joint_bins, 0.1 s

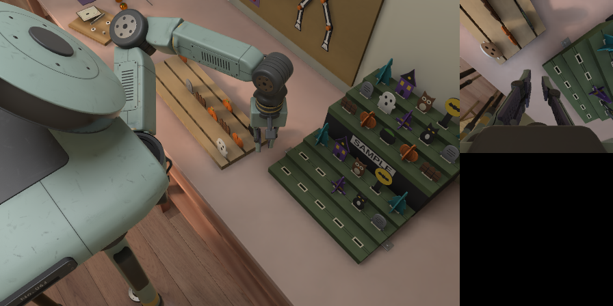R joints -60 111 68 128 60 93 57, 554 -68 941, 0 0 -100, 76 -65 1, 20. Torso joints 588. Base. Camera 73 -475 1800, 37 42 -83, 75 -66 1

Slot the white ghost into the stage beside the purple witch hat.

116 127 125 134 126 129 120 42 128 128 128 128
